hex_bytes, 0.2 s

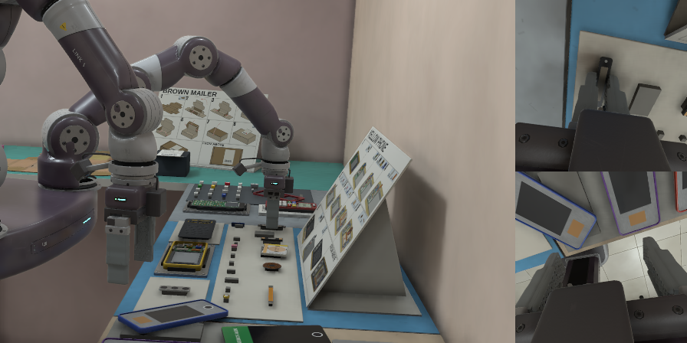R -168 333 965, 0 100 0, -18 0 -98, 94. L 58 437 1623, 0 100 0, -2 0 -100, 13. Base. Camera 455, 1 19 98, 100 -5 0

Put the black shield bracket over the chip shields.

8008008008008008000007FF7F88057FA7F3800E29800800800
